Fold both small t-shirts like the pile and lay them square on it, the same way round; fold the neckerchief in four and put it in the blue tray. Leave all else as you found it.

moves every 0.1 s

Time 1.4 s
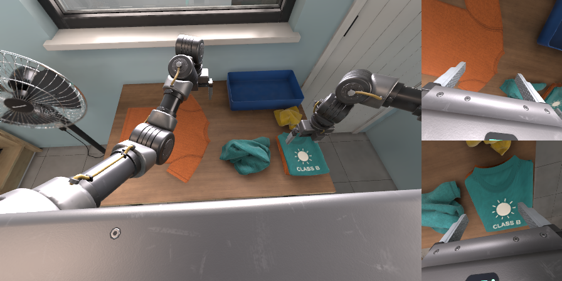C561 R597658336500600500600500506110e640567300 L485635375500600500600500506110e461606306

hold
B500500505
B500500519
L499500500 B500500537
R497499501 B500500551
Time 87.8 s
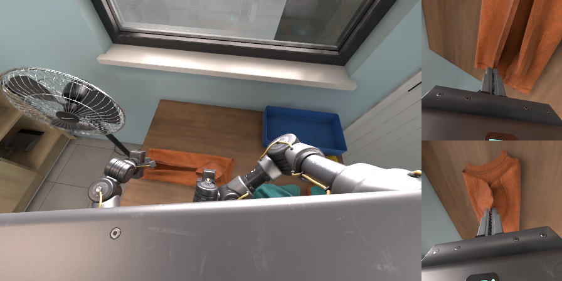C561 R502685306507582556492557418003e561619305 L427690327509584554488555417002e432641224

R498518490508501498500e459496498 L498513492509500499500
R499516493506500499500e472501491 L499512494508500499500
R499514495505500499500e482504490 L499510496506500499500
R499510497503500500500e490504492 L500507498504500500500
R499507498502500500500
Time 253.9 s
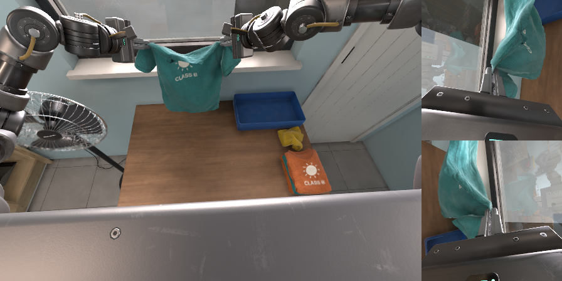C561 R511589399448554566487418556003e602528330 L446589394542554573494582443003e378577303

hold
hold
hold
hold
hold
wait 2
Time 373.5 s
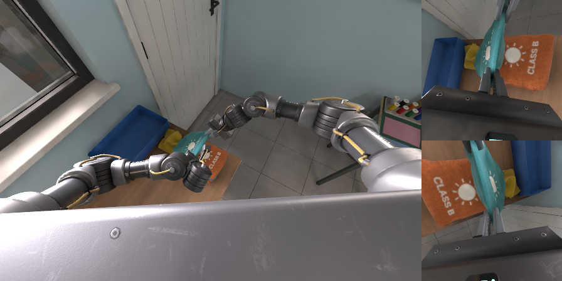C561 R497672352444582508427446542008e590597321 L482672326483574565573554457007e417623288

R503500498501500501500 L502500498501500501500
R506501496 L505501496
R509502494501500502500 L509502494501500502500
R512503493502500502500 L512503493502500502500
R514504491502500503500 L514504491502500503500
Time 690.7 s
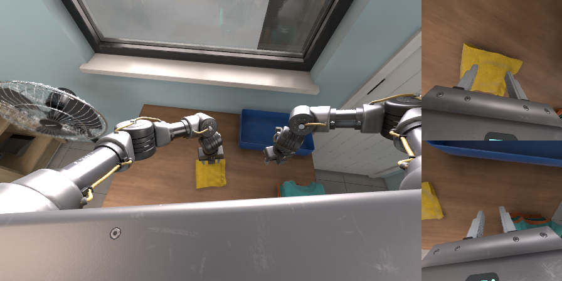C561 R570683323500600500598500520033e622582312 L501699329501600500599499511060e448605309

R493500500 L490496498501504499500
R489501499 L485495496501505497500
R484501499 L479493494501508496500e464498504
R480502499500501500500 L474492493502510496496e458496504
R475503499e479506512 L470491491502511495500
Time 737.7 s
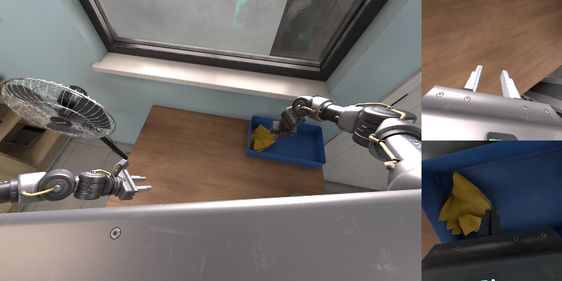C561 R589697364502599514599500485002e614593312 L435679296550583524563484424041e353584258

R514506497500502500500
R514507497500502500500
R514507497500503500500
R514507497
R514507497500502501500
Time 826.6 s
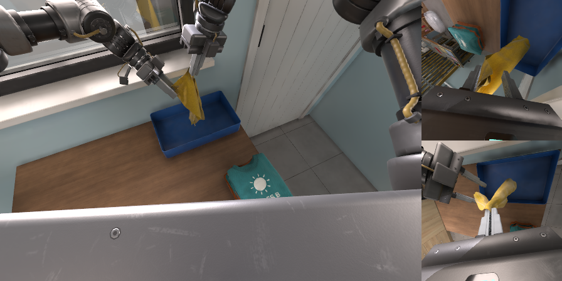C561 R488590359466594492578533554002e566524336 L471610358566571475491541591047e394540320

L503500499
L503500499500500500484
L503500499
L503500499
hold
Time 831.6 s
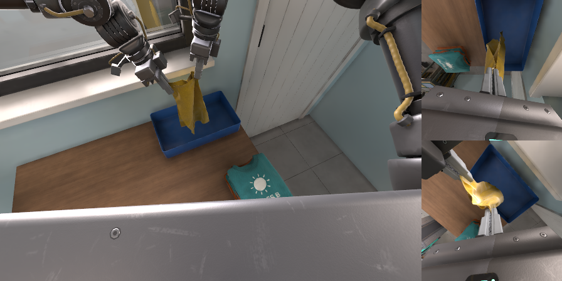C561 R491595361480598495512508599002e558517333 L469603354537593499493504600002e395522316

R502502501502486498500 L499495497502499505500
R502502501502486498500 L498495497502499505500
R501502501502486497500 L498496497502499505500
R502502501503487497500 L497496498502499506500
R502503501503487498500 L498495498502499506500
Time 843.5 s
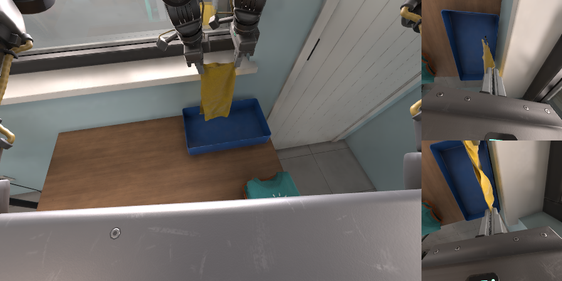C561 R524598381498599513482486597002e569511331 L493601375516597517496483599002e437516325

R499507506 L498508506
R499510504501500498500 L499511504
R501514502500500499500 L500514502
R501515501 L501515500
R501515497 L501514496499500500500
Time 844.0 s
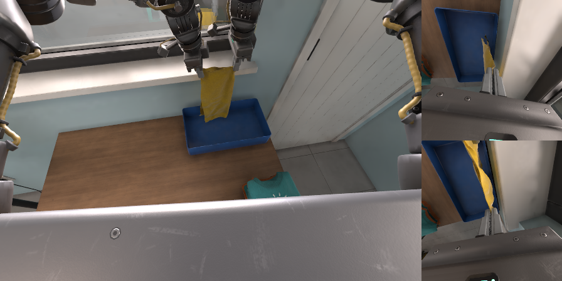C561 R524604383500599514481486597002e567515333 L493607377517597517496483598002e436520326

R501513493499500500500 L501513492
R502512489 L501512490499500499500
R502510488499500500500 L502510489
R502509488499500500500 L503509488499500500500
R502509487 L502509487499500500500
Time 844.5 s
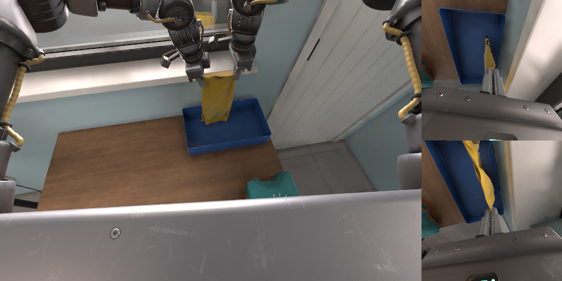C561 R525610377500599512481488598002e570518334 L494613372517597516496485599002e434523327

R502508487499500500500 L502509486
R502508487499500500500 L502508487499500500500
R502509487498500500500 L502508487498500500500
R503509488e503501500 L502509488
R503509488 L502510489
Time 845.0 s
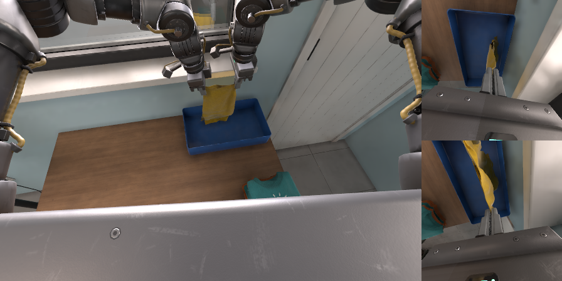C561 R526615371500599510481490598002e573519334 L495617365518597514496487599002e433525328

R502509488 L502510488499501500500
R502510488499500499500 L502510488
R502510489 L502510488
R502511489499500500500 L502510489499500499500
R502511489499500500500 L502511489
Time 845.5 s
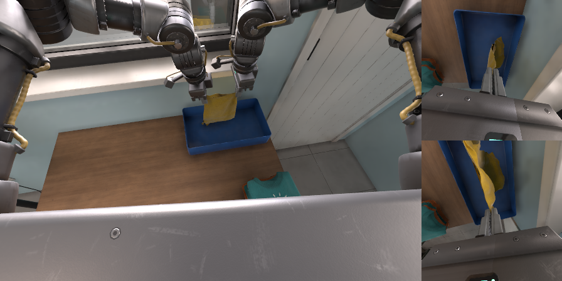C561 R527620365501600509481491598002e575521335 L496622360518598512497488599002e432528328

R502511489 L502511489
R502510488499500500500 L502511488499500500500
R502510489 L501510489
R502510489499500500500 L502510489499500500500
R502511489 L502511489
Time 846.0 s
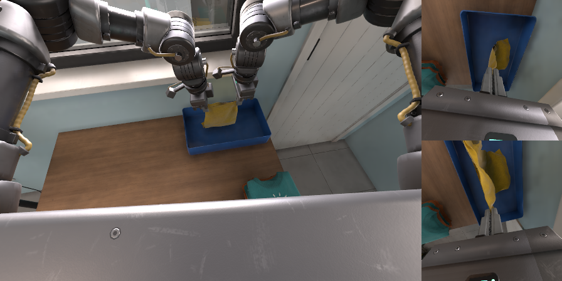C561 R528625360501600508482493598002e577525335 L497628354518598511497490599002e432532329

R502511489499500499500 L502511489499500500500
R502511489 L502510489
R502510489498500500500 L502510489498501500500
R502511489 L502511489
R502511489498500500500 L502511489
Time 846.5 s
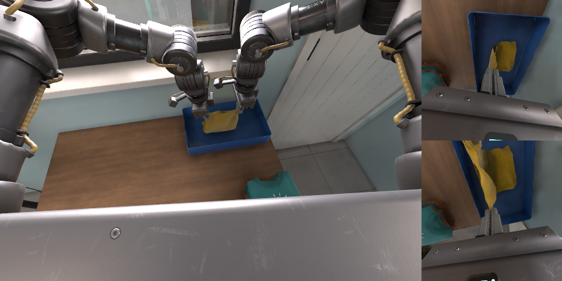C561 R529631354502600505482495598002e578528336 L498633349518598509498492600002e433536329

R502511489 L502511489499500499500
R502510489 L501511489498500499500
R502511489499500500500 L501511489
R502511490498500499500 L501510489499500500500
R502510491 L502510490499500500500
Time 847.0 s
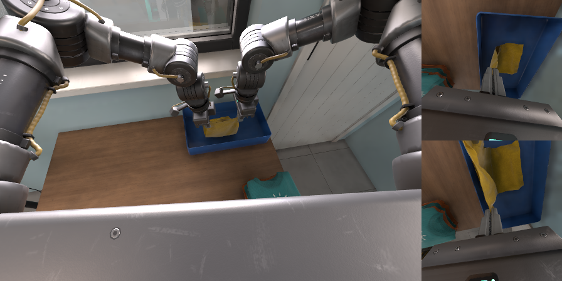C561 R530636349502600503482498598002e578533337 L499639343519598506498494600002e433540330

R502509491499500500500e498505501 L502510491
R501509491499500500500e499504501 L501509492499501500500
R501507493499500500500 L501507493499501500500
R501506494 L501506494499500500500
R501505495499500500500 L501505495
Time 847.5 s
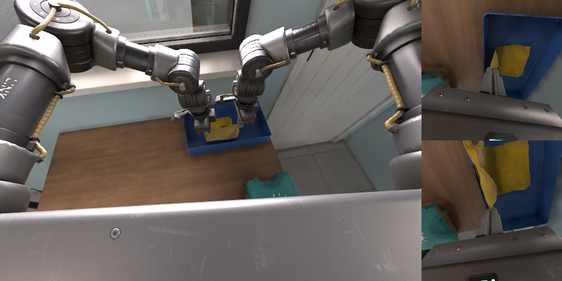C561 R531641345502600501482499598002e578536337 L500644340519598505498496600002e434544330

R501505496 L501504496499500500500
R501504496 L500503496
L500502497
R500501498
hold
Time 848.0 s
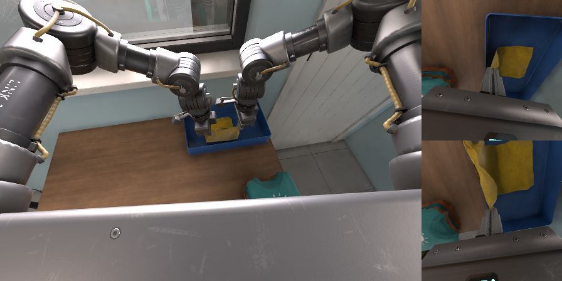C561 R531642344503600501482500598002e578537337 L500645338519598504498496600002e434546330

L500500500
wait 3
R500498500 L500499500
R500497500 L500497500
R500494500 L500494500
R500491500 L500491500
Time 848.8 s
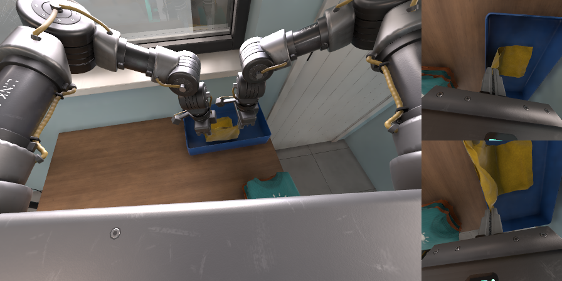C561 R531641344502600501482500598002e579536337 L500643338519598504498496600002e434545330

R500487501 L500488500501500500500
R500485501501499500500 L499485500
R500482501 L499483501501500500500
R500481501501500500500 L499481502
R500480503 L500480502501499500500
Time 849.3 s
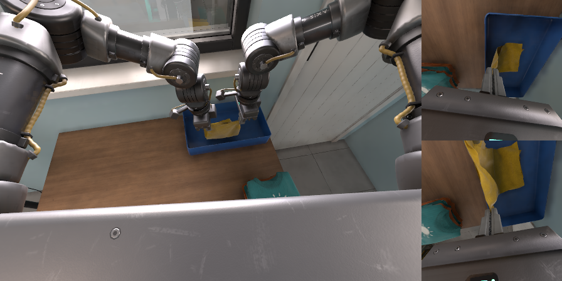C561 R531632345502600502481498598002e580530336 L500635339520598506498495600002e432539330

R500481503501500500500 L500480502e499482498
R500481503e501483496 L499480503501500501500
R500480503501500500500e502482495 L499480503501500501500
R499480504501500501500 L499480503501500501500
R499481505501500501500 L499480505501500501500
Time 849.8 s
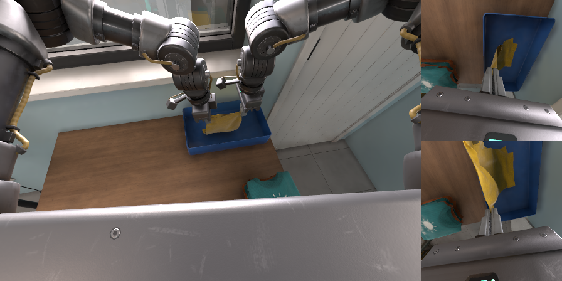C561 R531622347501600504481496598002e581522334 L500624341518598508498493600002e432530329

R499481506501500501500 L499480506501500501500
R499481507501500501500 L499481507
R499481508 L498481508501500501500
R499482508501500501500 L498481508501500501500
R498483508 L498481508501500501500
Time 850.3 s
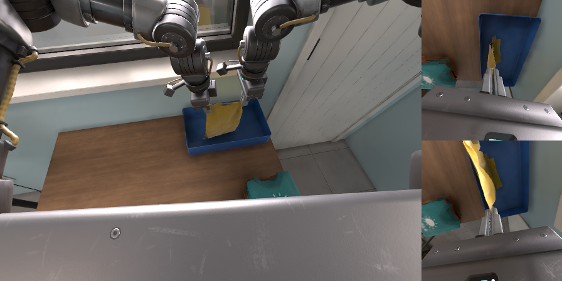C561 R530612350499600506481494598002e583516332 L499615344517598509498491600002e432523327

R498484509501500501500 L499482509501499501500
R498485510 L498484510
R499485511501500501500 L498485511501500501500
R498486512 L498485512
R498486513501500501500e497490497 L498485513500500501500
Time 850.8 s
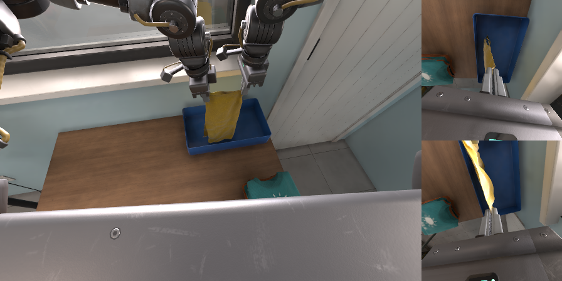C561 R529605356498600507482493598002e583512330 L498606350516598510497490599002e432517325

R497487514 L497485514500500502500
R497487515501500501500 L497487515
R498489514 L497488515501500501500
R498490513 L497489514
R498492512501500501500 L498491512
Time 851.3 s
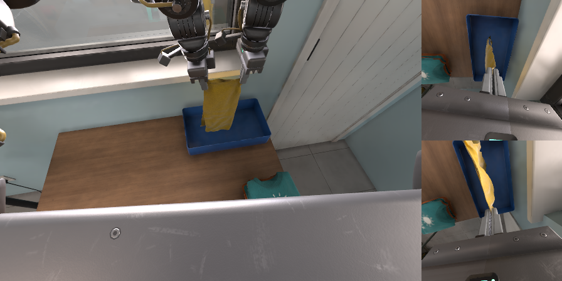C561 R528600363497600507482492598002e581509329 L496600357514598511497489599002e434514324

R498494509 L498494509
R499496506 L499496506
R499498504 L499497503
hold
hold
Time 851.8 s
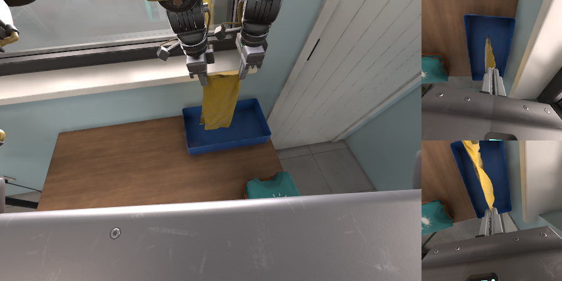C561 R527598365496600508482491598002e580509329 L496599359514598511497489599002e434513324

L500500500
hold
hold
hold
hold
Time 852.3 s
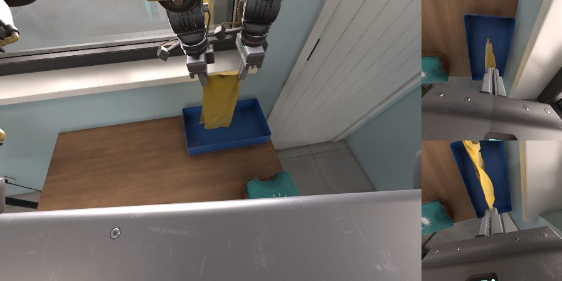C561 R527598365496600508482491598002e580509329 L496599359514598511497489599002e434513324

hold
hold
hold
hold
hold
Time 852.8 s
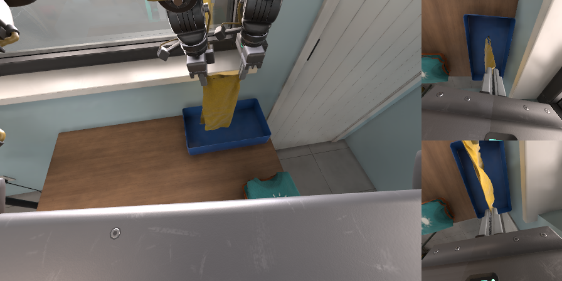C561 R527598365496600508482491598002e580509329 L496599359514598511497489599002e434513324

hold
hold
hold
hold
hold
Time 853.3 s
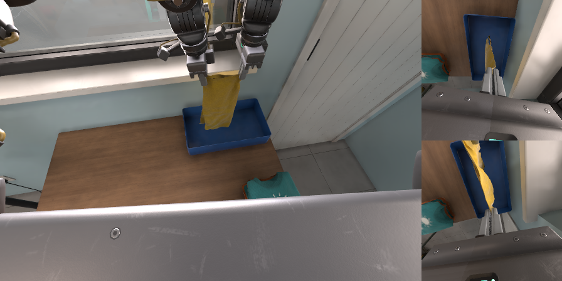C561 R527598365496600508482491598002e580509329 L496599359514598511497489599002e434513324

hold
hold
hold
R499501507500499499500 L499502507
R497503516 L497504517
R494506530499500499500 L494508531
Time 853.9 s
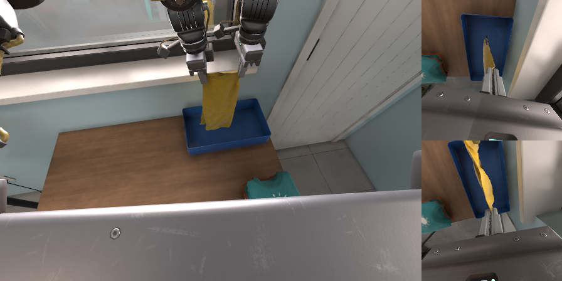C561 R526599370497600508481492598002e577510330 L495600364514598511497489599002e435514325

R492509540500500498500 L492511541501500499500
R493512539500500498500 L493514539501500498500
R495514526500500498500 L495516526500500498500
R501519495500500498500e498509503 L501521495500500498500
R507525465500500498500e520504501 L507526465500500498500
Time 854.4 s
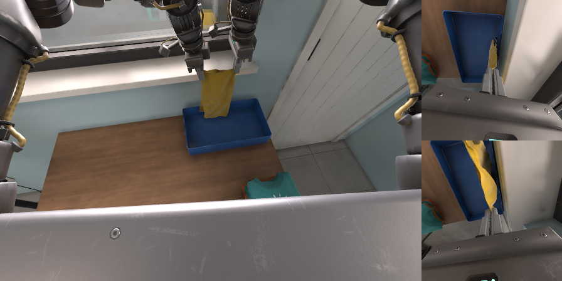C561 R525607378501600506481494598002e566516332 L494609373517598510497490599002e439521326

R510533448500500499500e530509502 L510535447
R510541445499500499500e527517504 L510541445498500499500e488521504
R509548449498500499500e520525505 L509548449e495527506
R508551454497500500500e514529506 L507551454497501499500e500531505
R507549460497500500500 L507550460497501499500
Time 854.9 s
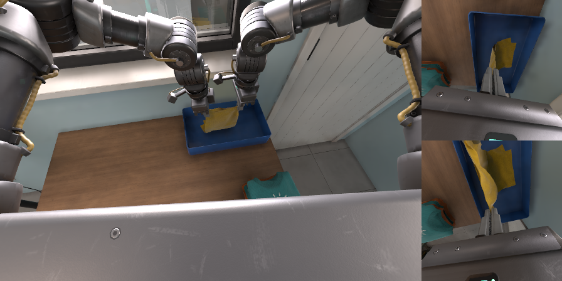C561 R529629353502600504481496598002e577525335 L498632348518598508498493600002e433533329

R506543467497500500500 L506543467497500499500
R504532477497500499500 L504532477497500499500
R503523486497500499500 L502523485
R501512494 L500512494499501500500
hold
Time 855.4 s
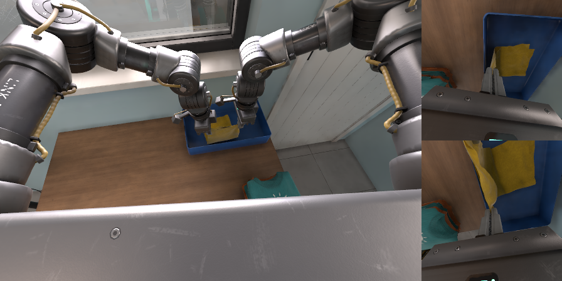C561 R531642345503600500481500598002e578536337 L500644339519598504498496600002e434544330

hold
hold
hold
hold
R500499500 L500499500
R500497500 L500497500
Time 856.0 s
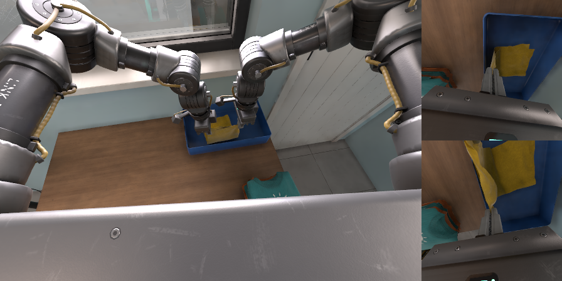C561 R531642345503600500481500598002e578536337 L500644339519598504498496600002e434544330

R500495500 L500495500
R500493500 L500493500
R499490500 L500490500
R499488500 L499487500500500499500
R499485500501500500500 L499484501
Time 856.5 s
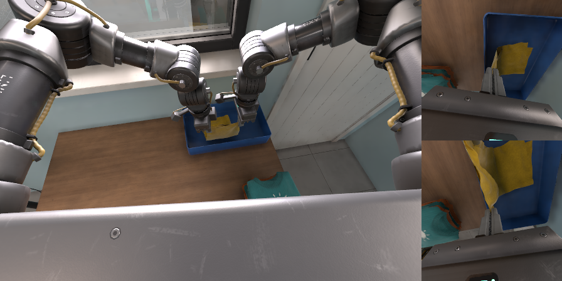C561 R531637345503600501481500598002e579533337 L500640340519598504498496600002e433541330

R499483501 L499483501501499499500
R499482502501500499500 L499482501
R499481502501500499500 L499482501
R498481501e498483497 L498482502501500500500
R498481502501500500500e498484497 L498483502
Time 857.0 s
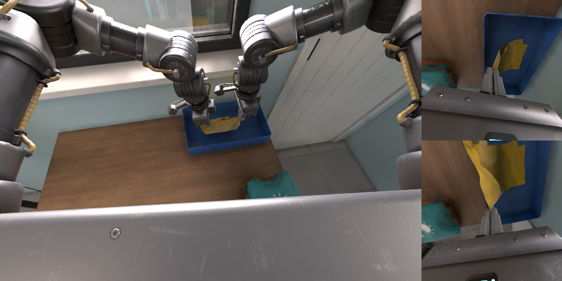C561 R530629346503600503481498598002e579527335 L499631340520598506498494600002e431535329

R497482502501500499500e496484497 L498483502501500499500
R497482502501500498500 L498484502501500498500
R497482503501500497500 L497484503501500497500
R496481504501500497500 L497484505500500496500
R496481505501500496500 L497485505500500496500
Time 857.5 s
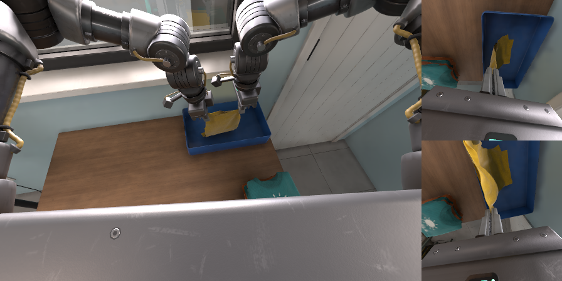C561 R529620348507600504481497598002e576519334 L498623342524597507497493600002e426530328

R495481506501500496500 L497485506501500496500
R495482506501500496500 L496485506501500496500
R495482506500500496500 L496485506501500496500
R495482507500500496500 L496486507501500496500
R494483508501500496500 L495488508501500496500
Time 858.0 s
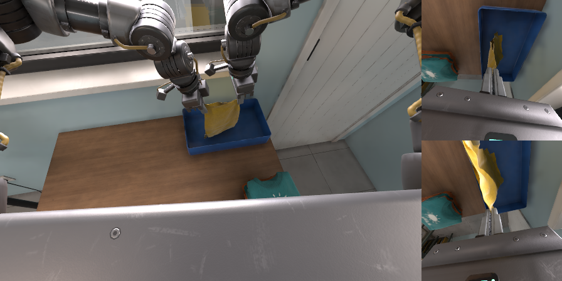C561 R526610351513599505481497598002e569513332 L496616345530595509497492600002e419527326

R494484507501500496500 L495489508500500496500
R494485507501500496500 L495490507500500496500
R494485507501500495500e479488494 L496491507501500495500
R494485506500500494500e473484491 L496492507501500494500
R493486506500500493500e469483489 L495493507501500493500
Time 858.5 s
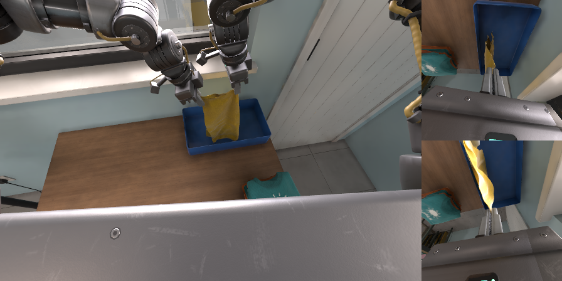C561 R523603354520598507481497598002e559507329 L494611348537592510496491600002e411527324

R492487507501500493500e469487489 L494493507500501493500
R492487507501500493500 L494494507500501493500
R492488507500500493500 L495494507500500493500
R493488507500500493500 L495495508501500493500
R493490507501500494500e470495489 L495495508501500494500
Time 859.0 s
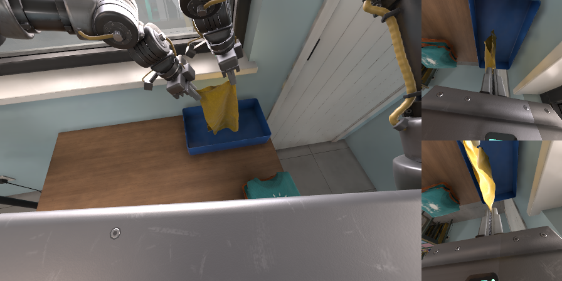C561 R519596358533594507481500598002e544503324 L491608353549587510496491599002e402530322

R493491506501500494500e472496488 L495496506500500494500
R493492505501500495500e475497489 L496497504500500495500
R494494504500500496500 L497499504500501496500
R496495503500500497500 L498499504500501497500
R498497502 L499500503500500498500
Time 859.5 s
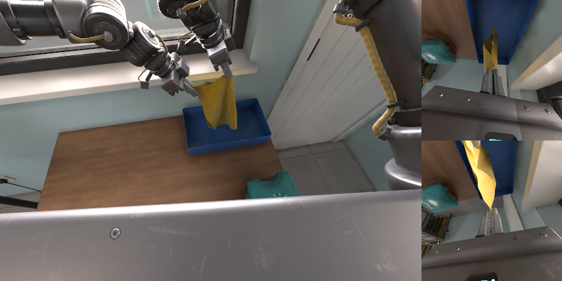C561 R516592360541591507481500598002e532502320 L489607355556582510496491600002e397533320

R499498501500500499500
hold
hold
hold
hold
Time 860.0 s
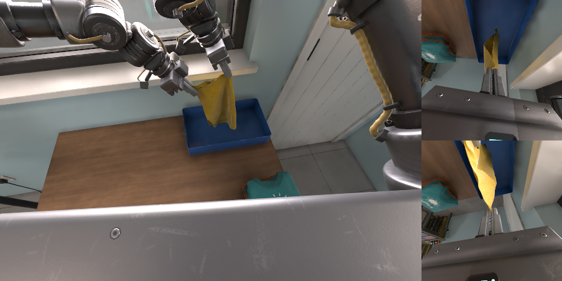C561 R516592361541591507481500598002e531502319 L489607356556582510496491599002e396533320

hold
hold
R500500500
hold
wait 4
L500500500500500500510
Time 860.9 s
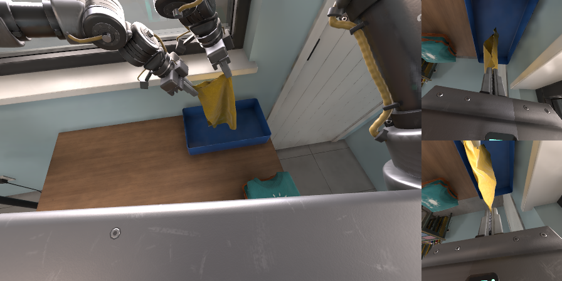C561 R516592361541591507481500598002e531502319 L489607356556582510496491599002e396533320

L501501500
L502503500
L503505500
L504505501
L504505501
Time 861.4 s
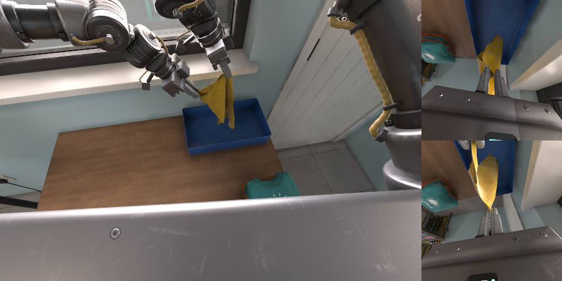C561 R516592361541591507481500598002e531502319 L490608356556582510496491599012e397535321

L503504500
hold
L501501500
hold
hold
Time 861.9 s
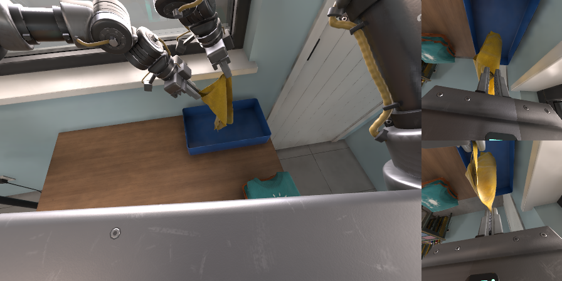C561 R516592361541591507481500598002e531502319 L491609356556582510496491599012e398535321

hold
hold
hold
hold
hold
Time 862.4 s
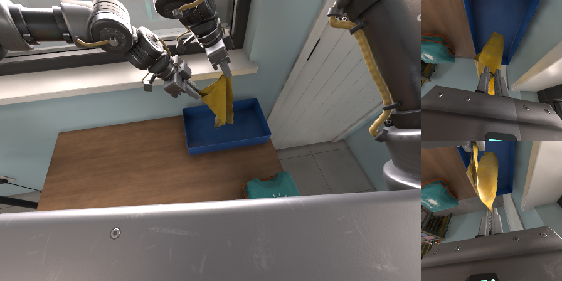C561 R516592361541591507481500598002e531502319 L491609356556582510496491599012e398535321

hold
hold
hold
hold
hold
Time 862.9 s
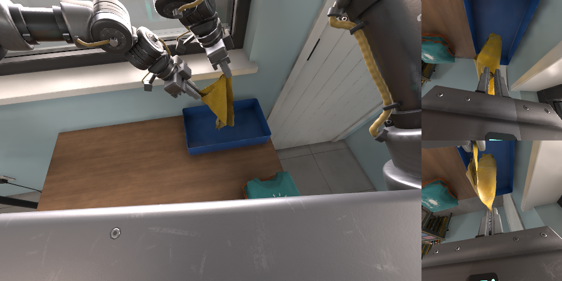C561 R516592361541591507481500598002e531502319 L491609356556582510496491599012e398535321

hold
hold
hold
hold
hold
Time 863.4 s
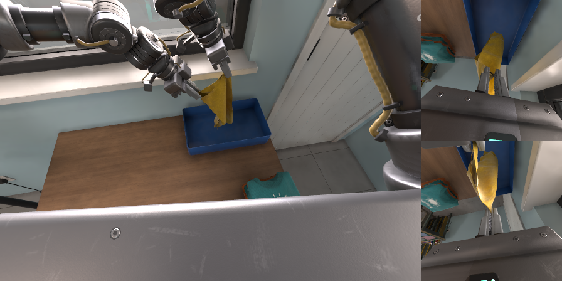C561 R516592361541591507481500598002e531502319 L491609356556582510496491599012e398535321

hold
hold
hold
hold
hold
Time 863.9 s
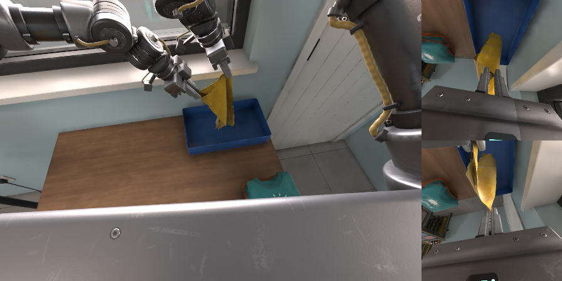C561 R516592361541591507481500598002e531502319 L491609356556582510496491599012e398535321

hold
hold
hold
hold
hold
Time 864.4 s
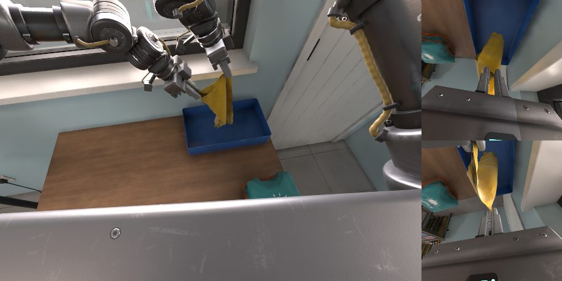C561 R516592361541591507481500598002e531502319 L491609356556582510496491599012e398535321

L500500498500500500510
L500500497500500500514
L502501496
L503502495
L505504496
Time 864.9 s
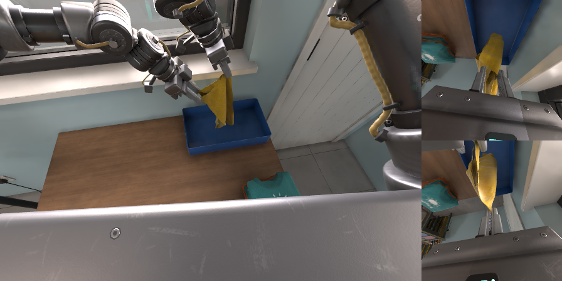C561 R516592361541591507481500598002e531502319 L491610355556582510496491599026e398536321

L506506498e504500502
L508509499
L508510501
L509510501
L508511501
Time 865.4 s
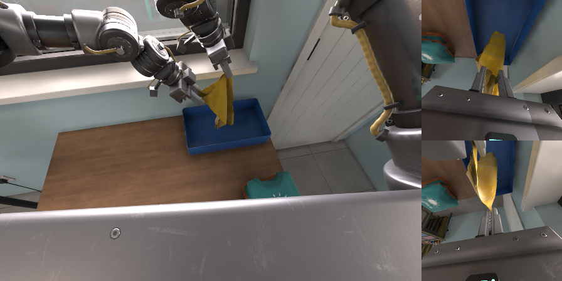C561 R516592361541591507481500598002e532502319 L495613355558581510495491599026e400538322

L508509501
L506507501
hold
hold
hold
